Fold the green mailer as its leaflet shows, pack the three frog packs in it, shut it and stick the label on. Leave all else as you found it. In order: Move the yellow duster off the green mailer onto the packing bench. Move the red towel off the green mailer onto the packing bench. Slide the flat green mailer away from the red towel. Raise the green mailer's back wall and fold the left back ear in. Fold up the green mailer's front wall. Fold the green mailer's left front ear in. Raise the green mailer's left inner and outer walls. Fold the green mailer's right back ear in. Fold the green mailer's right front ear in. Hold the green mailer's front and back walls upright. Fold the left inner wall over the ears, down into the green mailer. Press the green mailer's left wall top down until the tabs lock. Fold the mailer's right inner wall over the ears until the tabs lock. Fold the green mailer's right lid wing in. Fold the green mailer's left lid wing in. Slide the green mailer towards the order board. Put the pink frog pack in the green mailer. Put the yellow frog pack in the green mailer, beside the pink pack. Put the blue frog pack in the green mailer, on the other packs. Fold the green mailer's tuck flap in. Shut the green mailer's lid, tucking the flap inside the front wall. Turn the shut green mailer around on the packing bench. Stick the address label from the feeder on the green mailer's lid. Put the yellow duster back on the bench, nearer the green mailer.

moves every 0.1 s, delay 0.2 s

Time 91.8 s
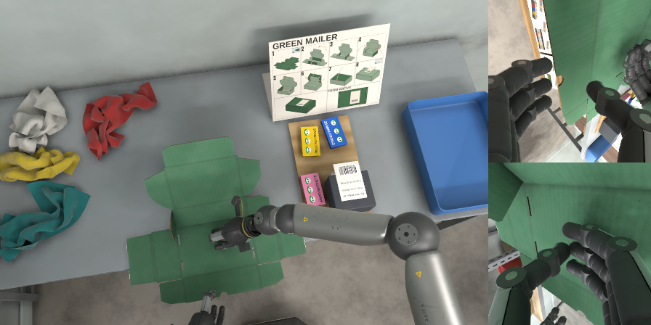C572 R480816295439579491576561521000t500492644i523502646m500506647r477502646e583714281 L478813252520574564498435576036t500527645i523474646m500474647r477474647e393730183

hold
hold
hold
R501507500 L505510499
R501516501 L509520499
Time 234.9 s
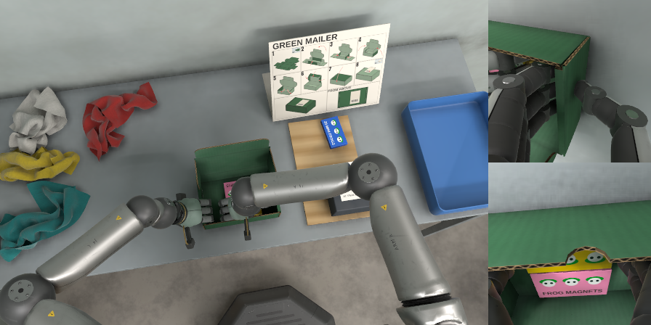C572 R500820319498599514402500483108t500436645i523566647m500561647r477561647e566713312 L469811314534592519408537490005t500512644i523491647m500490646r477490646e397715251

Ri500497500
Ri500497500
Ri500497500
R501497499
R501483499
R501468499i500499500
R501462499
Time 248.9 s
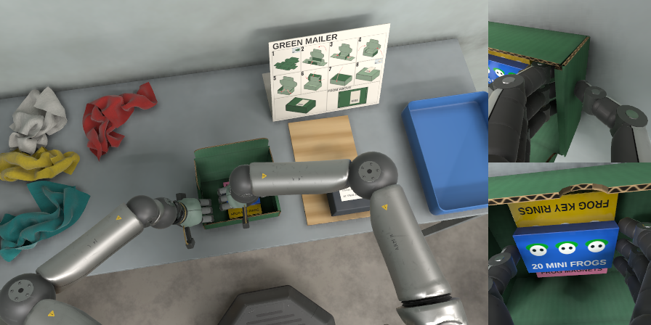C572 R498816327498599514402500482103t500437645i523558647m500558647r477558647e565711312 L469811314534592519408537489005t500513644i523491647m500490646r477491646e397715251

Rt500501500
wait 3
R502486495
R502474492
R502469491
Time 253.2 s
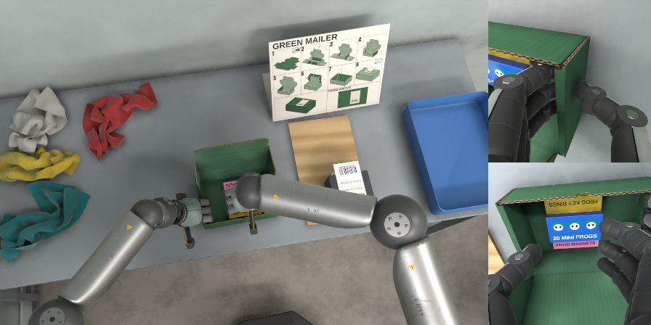C572 R502791319498599513402500481060t500461645i523538647m500538647r477538647e569693284 L469811314534592519408537489005t500512644i523491647m500490646r477491646e413715239

R500499507 L501500507 B492501501
R501499505 L501500505 B494501500
R501499503 L500500503 B496500500
R501500502 B497500500
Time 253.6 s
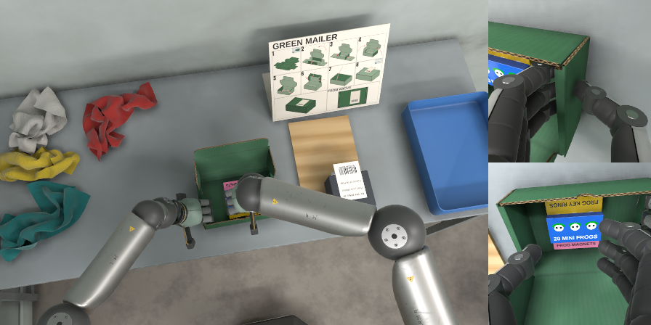C572 R503791318498599513402500481060t500461645i523538647m500538647r477538647e567693279 L469811314534592519408536489005t500512644i523491647m500490646r477491646e415715237

L501500500
hold
hold
hold
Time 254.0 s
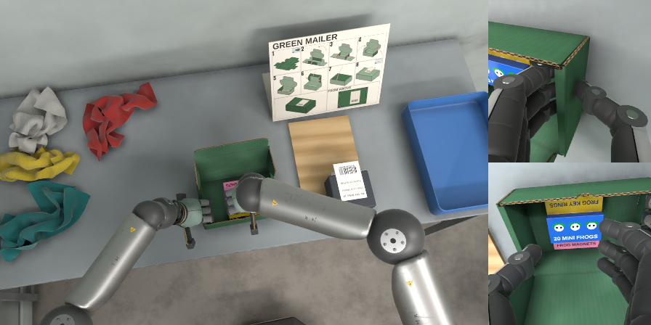C572 R503791318498599514402500481060t500461645i523538647m500538647r477538647e567693278 L469811314534592519407536489005t500512644i523491647m500490646r477491646e416715237

hold
R503495500499507502500t500502500i500498500m500498500r500498500 L501499499500500500500
R504491502497514504500t500505500i500495500m500495500r500495500
R505490503497517504500
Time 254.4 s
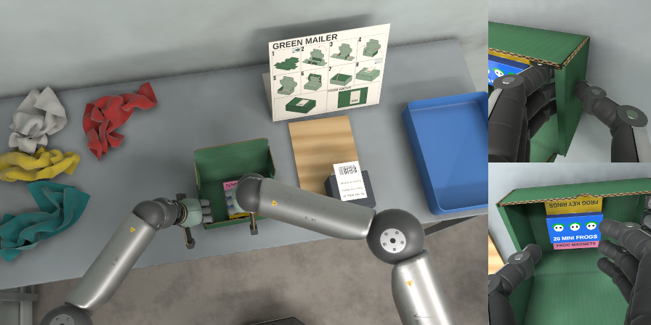C572 R503791318498599514402500481060t500461645i523538647m500538647r477538647e567693278 L469811314534592519408536489004t500512644i523491647m500490646r477491646e416715237

R505490502497517504500t500505500i500495500m500495500r500495500
R504490501497516504500t500505500i500495500m500495500r500495500
R504489502497516504500t500505500i500495500m500495500r500495500
R505490502497517504500i500498500m500498500r500498500
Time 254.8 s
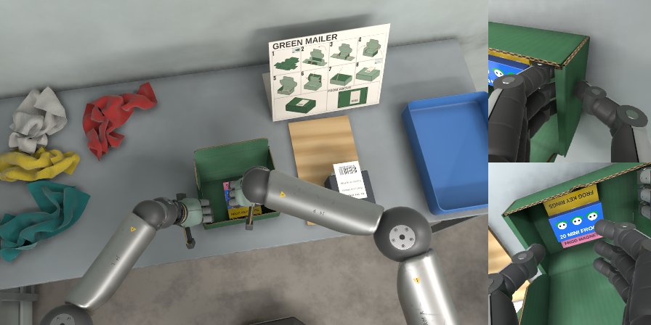C572 R504787320494599510400494507050t500465645i523533647m500533647r477532647e571694279 L469811314534592519407536489004t500512644i523491647m500490646r477491646e416715237

R504490502497517505500t500511498i500494499m500494499r500494499
R505490502497517505500t500501500i500499500m500499500r500499500
R505490502497516504500t500499500m500499500
R504490502496516504500
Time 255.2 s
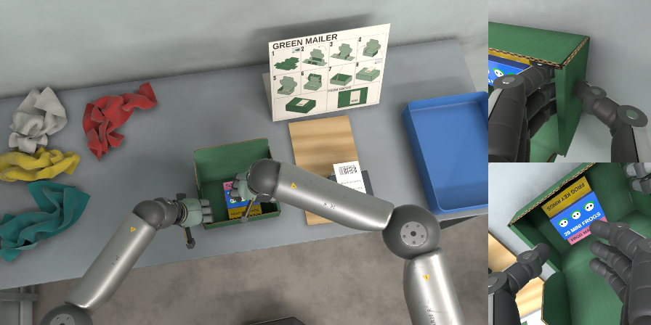C572 R505783321490599508406488532037t500473644i523527646m500528647r477527646e575694280 L469811314534592519407536489005t500512644i523491647m500490646r477491646e416715237

R504490502496516504500t500499500e506500501
R505490502497517504500e507495500
R504489501497517504500e508491499
R504490501497517504500
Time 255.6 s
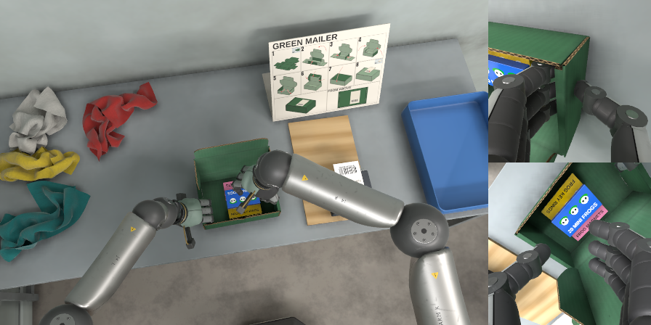C572 R506779322486599505418485555039t500471645i523528647m500528647r477528647e579694281 L469811314534592519407536489005t500512644i523491647m500490646r477491646e416715237

R504489502497517505500
R505491502497516505500
R505490502497516504500
R505490502497517504500
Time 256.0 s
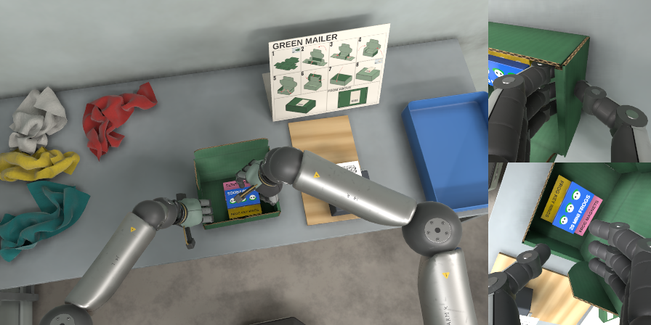C572 R508775323481598505436483575039t500471645i523528647m500528647r477528647e584692281 L469811314534592519407536489005t500512644i523491647m500490646r477491646e416715237

R504490501497516504500
R504490501497516504500
R504490502497517504500
R505490502497517505500
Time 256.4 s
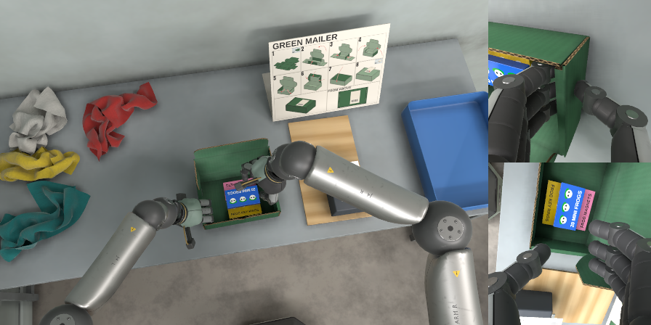C572 R509771325476597506457484589039t500471645i523528647m500528647r477528647e588693281 L469811314534592519407536489005t500512644i523491647m500490646r477491646e416715237

R504489502497515506500
R502481507499508510500e518499499
R498473511501500515500e523501499
R498469513503496518500e528509499
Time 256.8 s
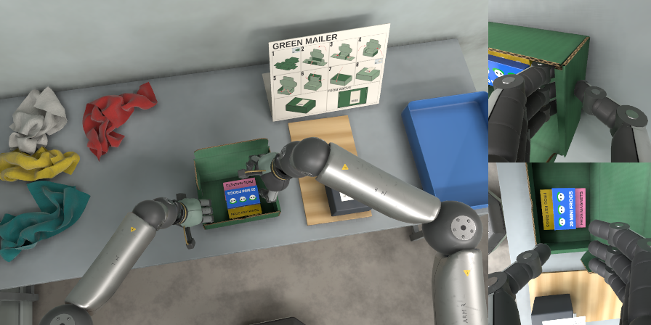C572 R510766326470595508480485597039t500471645i523528647m500528647r477528647e594695282 L469811314534592519407536489005t500512644i523491647m500490646r477491646e416715237

R497470513503496519500
R497470514503496519500
R497472515503496518500
R495482519502497514500
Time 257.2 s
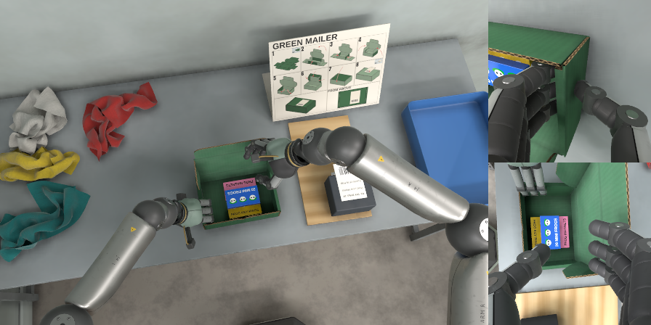C572 R508753332446584510481477595039t500471645i523528647m500528647r477528647e605697281 L469811314534592519407536489005t500513644i523491647m500490646r477491646e416715237

R492493524501498510500
R490499526501498509500
R491502524501498508500t500501500i500498500m500498500r500498500
R491511514501499505500t500505500i500495500m500495500r500495500
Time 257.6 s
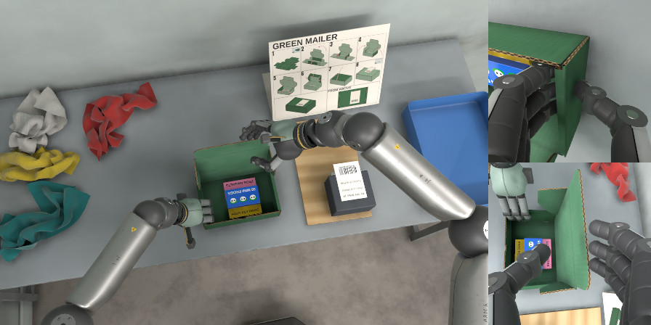C572 R504747342431572509482471594039t500471645i523528647m500528647r477528647e608700281 L469811314534592519407536489005t500512644i523491647m500490646r477491646e416715237

R489520502m500495500r500495500
R488526496t500504500i500495500m500495500r500495500
R489524496t500504500i500496500m500496500r500496500
R494515497i500498500m500498500r500498500
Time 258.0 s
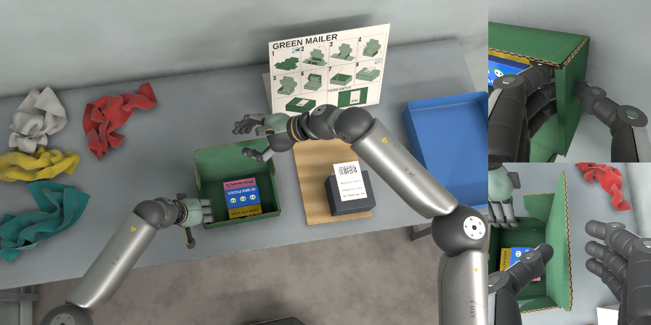C572 R499753347426567508482469593031t500474645i523524647m500523647r477524647e602705282 L469811314534592519407536489005t500512644i523491647m500490646r477491646e416715237

Rt500510497i500495498m500495498r500495498
Rt500502500i500499500m500499500r500499500
Rt500504499i500498500m500497500r500497500
Rt500498502i500501501m500501501r500501501
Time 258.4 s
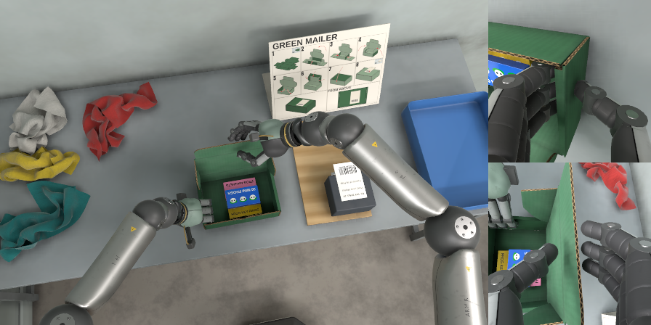C572 R497759346426567508482469593021t500480644i523519646m500519646r477519646e600709283 L469811314534592519407536489005t500512644i523491647m500490646r477491646e416715237

Rt500502501i500497500m500497500r500497500
R500499498t500503501i500496500m500496500r500496500
Rt500504500i500496500m500495500r500495500
Rt500505500i500496500m500496500r500496500
Rt500505500i500496500m500495500r500495500
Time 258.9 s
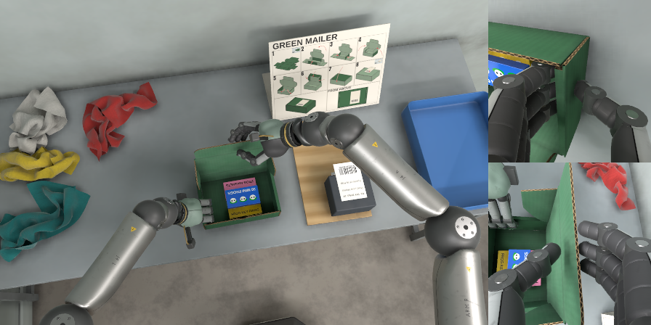C572 R497758346426567508482469593016t500482645i523517646m500516646r477516646e601709283 L469811314534592519407536489005t500512644i523491647m500490646r477491646e416715237

Rt500504500i500496500m500495500r500495500
Rt500505500i500496500m500495500r500495500
Rt500505500i500495500m500495500r500495500
Rt500505500i500495500m500495500r500495500
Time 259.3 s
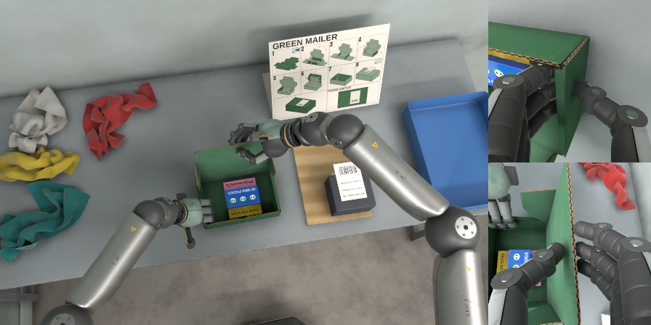C572 R497758346426567508482469593006t500487645i523513646m500510647r477511647e601709283 L469811314534592519407536489005t500512644i523491647m500490646r477491646e416715237

Rt500499500i500501500m500495500r500495500
Rt500511494i500494497m500495497r500496497
Rt500522488i500488494m500490494r500491495
Rt500528482i500484493m500486492r500489493
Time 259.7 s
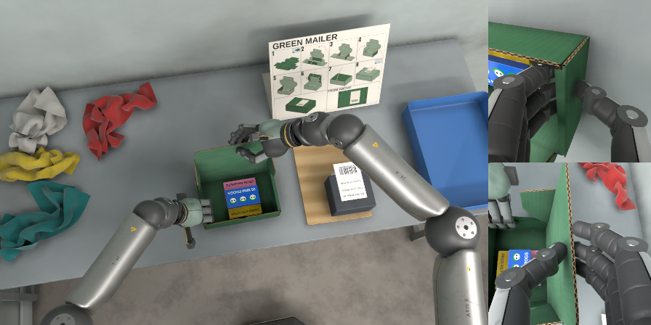C572 R497758346426567508482469593001t500489645i523512647m500507647r477505647e601709283 L469811314534592519407536489005t500512644i523491647m500490646r477491646e416715237

Rt500526484r500490495
Ri500484493m500485493
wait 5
R501498498
hold
hold
hold
R503501493508499501500e515504498
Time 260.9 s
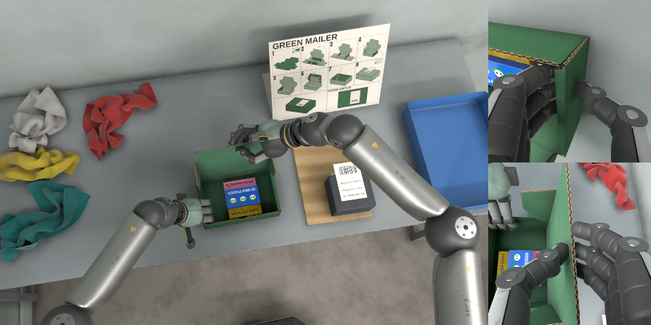C572 R497759346426567508483469594000t500492644i523511646m500507646r477503644e601709283 L469811314534592519407536489005t500512644i523491647m500490646r477491646e416715237

R504503487516499502500e532511494
R506504484519500503500
R506505484519500503500
R505507484518500503500
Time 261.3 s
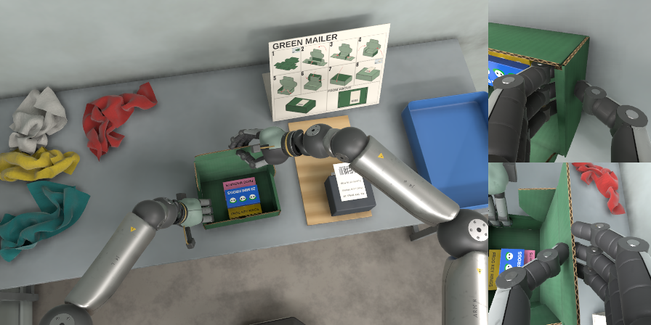C572 R497759343425563517483455588000t500492644i523511646m500507646r477503644e608711282 L469811314534592519407536489005t500512644i523491647m500490646r477491646e416715237

R505508485518500503500
R505508485519500503500t500524485i500482492m500484492
R505509485519500503500
R505511488518500502500e515516491
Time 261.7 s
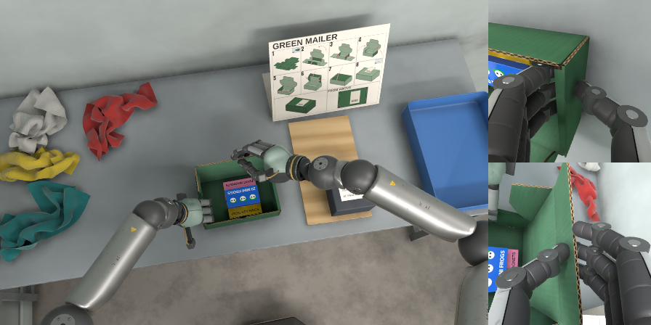C572 R498760337421552533486433573000t500492643i523512646m500507646r477502644e621719278 L469811314534592519407536489005t500512644i523490647m500490646r477491646e416715237

R504514490517500502500i500480492r500493497e511516492
R504516492517500502500
R504518492517500501500
R504519493517501501500t500523486i500479490m500483491
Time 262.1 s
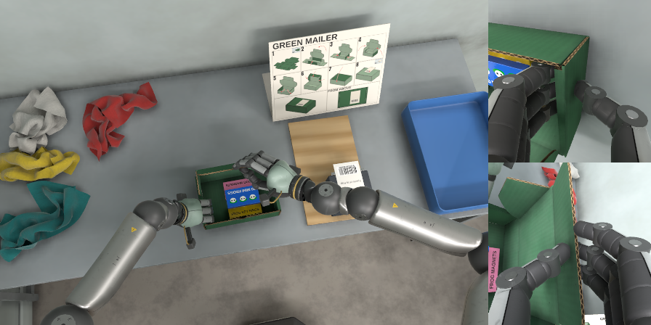C572 R499762332419539544490417555000t500493643i523513647m500508646r477501644e629725273 L469811314534592519407536489005t500512644i523490647m500490646r477491646e416715237

R504520493517501502500t500523487i500480491r500491495
R504519492517501502500i500482492r500489494
R504517492516501502500 Lt500477489i500519490r500519490
R504516492516500502500i500485494r500486493
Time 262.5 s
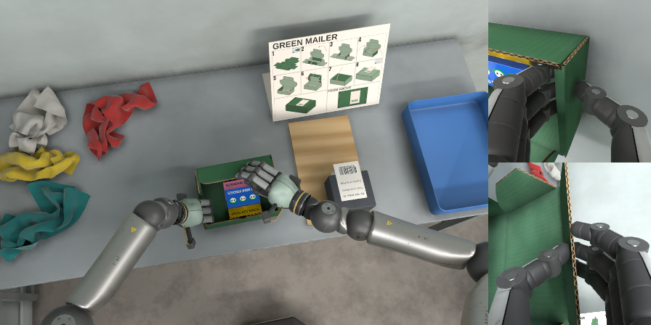C572 R500767329417520552495405530000t500493643i523510646m500507646r477505645e631735269 L469811314534592519407536489005t500512644i523490647m500490646r477491646e417715237

R504516495516500502500e494518495
R501515508512501501500
R498514520507501500500t500518490i500490495m500487494r500488494
R497513517t500506497i500497499m500496498r500495498
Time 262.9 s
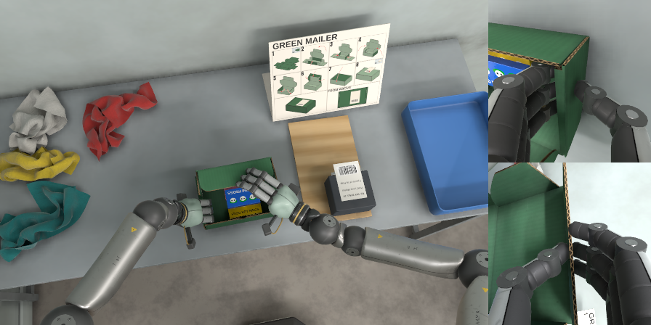C572 R500771327417504555499400507000t500493644i523508646m500507646r477506645e631743266 L469811314534592519407536489005t500513644i523491647m500490646r477491646e417715237

R497512507t500500499i500501500m500501500r500499500
R496511501t500499500i500502501
R494509499t500501500
R493509499t500500499i500502500r500495498
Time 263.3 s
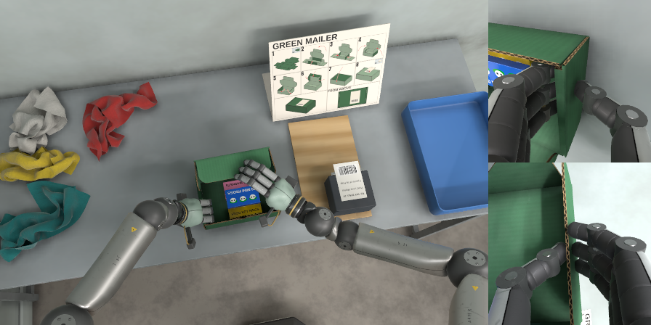C572 R499774333417502556500400503001t500491644i523508645m500509647r477511647e626746267 L469811314533592519407536489005t500513644i523491647m500490646r477491646e417715237

R492509499t500499500i500503500m500500499r500495498
R494510499498499500500t500495499i500506500m500504499r500498497
R496510501497499499500t500497500i500503500m500502499r500495497
R498511502497500499500t500494500i500505500m500505500r500497497 Lr500517491
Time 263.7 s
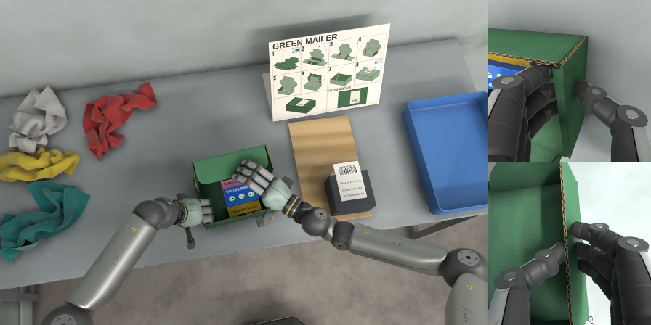C572 R497776333417502556500400503003t500490644i523510646m500510647r477514648e623748268 L469811314533592519407536488005t500513645i523490647m500490646r477492645e416715237

R499511502497500499500t500496501i500504501m500503501
R499512501496500499500t500493501i500507501m500506501r500497498
R499511502496499499500t500496501i500504501m500503501r500494498
R498510503496499499500t500493500i500506500m500505500r500495497
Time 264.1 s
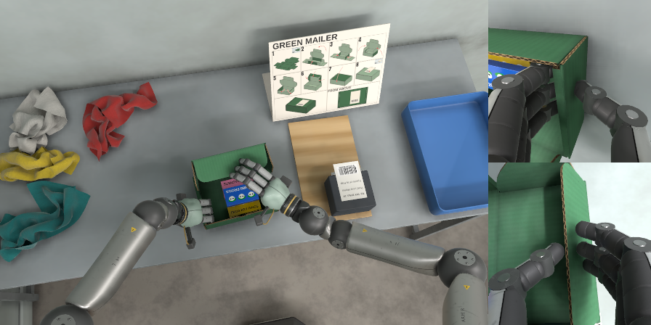C572 R496779334417504556499400506013t500485644i523516646m500515646r477521647e622749268 L469811314533592519407536488005t500513645i523490647m500490646r477492645e416715237

R498509504496500499500t500497500i500503500m500502500r500491497
R498510504495500498500t500494500i500505500m500505500r500492496
R499510504495499498500t500497500i500503500m500503500r500489496
R500509504495500499500t500494500i500506500m500506500r500492497
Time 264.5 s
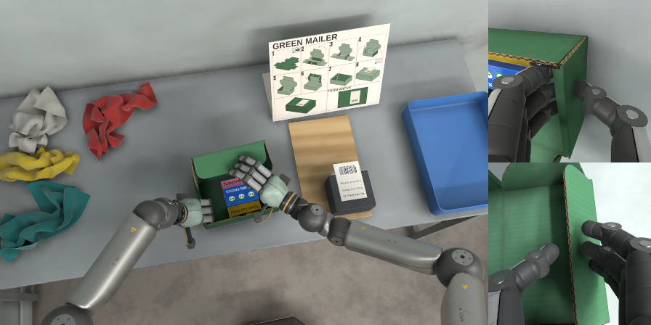C572 R495781336417506556499400509022t500479645i523521646m500519647r477528647e621749268 L469811314533592519407536488005t500513645i523490647m500490646r477492645e416715237

R500509504495500499500t500492500i500508500m500508500r500496498e495497503
R500507502496500499500t500492500m500507500r500497498
Ri500503500r500497499
Rr500497499
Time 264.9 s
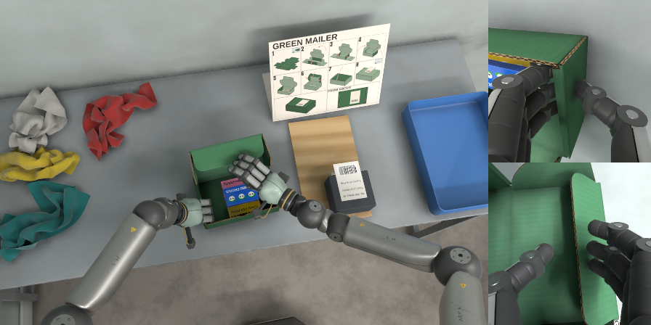C572 R495784338417511555498401515034t500474645i523527647m500525647r477527646e619748269 L469811314533592519407536488005t500513645i523490647m500490646r477492645e416715237

R502502497t500499500
R503501487 Li500521489r500516492
R505500476
R506500469r500496500
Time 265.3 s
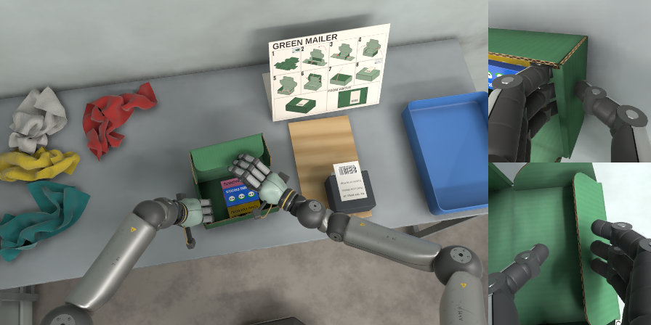C572 R495784337417511555497401516044t500469645i523530647m500530647r477530646e619748269 L469811314533592519407536488005t500513644i523490647m500490646r477492645e416715237

R506498468498500499500e514499494
R507487471492499498500e518487498
R507474473486499498500r500496500e521477501
R508468473483500497500e521471503
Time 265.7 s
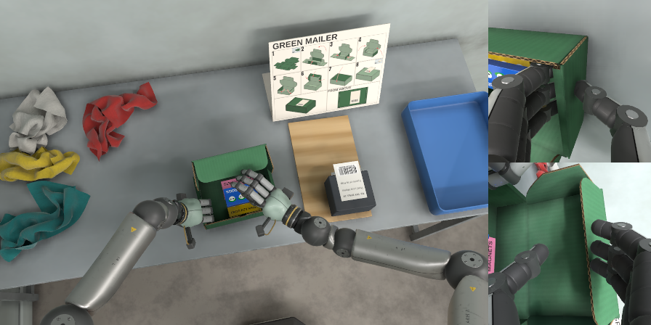C572 R497783325418514555496402519044t500469645i523530647m500530647r477529646e626748266 L469811314533592519407536488005t500513644i523490647m500490646r477492645e416715237

R507470474484500497500r500499500e516472503
R505481484491499498500r500503501
R502493494497499499500r500504501
hold
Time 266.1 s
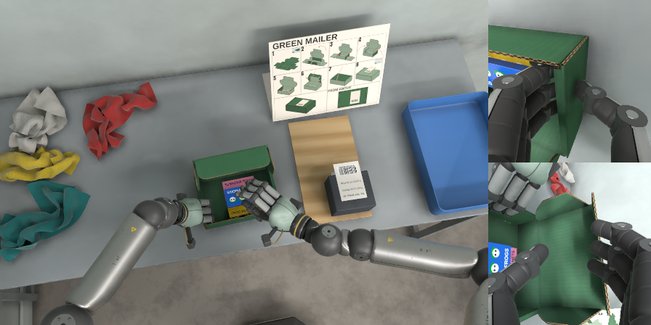C572 R501772315418528551493408539044t500469645i523530647m500530647r477526646e635737267 L469811314533592519407536489005t500513644i523490647m500490646r477492646e416715237

hold
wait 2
R499500499
hold
hold
